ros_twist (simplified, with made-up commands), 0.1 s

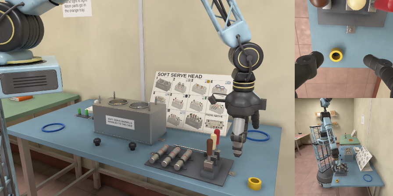R 681 -295 135, 5 2 -100, 78 62 5, 66, tips 0 -46 176, 30 124 157, 0 44 178, -30 124 157. Base. Camera 147 -847 486, 36 90 -26, 93 -38 -3

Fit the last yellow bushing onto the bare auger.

twist: {linear: {x: 0.056, y: -0.128, z: -0.116}, angular: {x: 0.07, y: 0.06, z: 0.01}}
gripper: {position: 0.066}
thumb: {thumb_x: 0.000, thumb_y: 0.000, thumb_z: 0.000}
index: {index_x: 0.000, index_y: 0.000, index_z: 0.000}
middle: {middle_x: 0.000, middle_y: 0.000, middle_z: 0.000}
ring: {ring_x: 0.000, ring_y: 0.000, ring_z: 0.000}
cmd_vel: {linear: {x: 0.000, y: 0.000}, angular: {z: 0.00}}
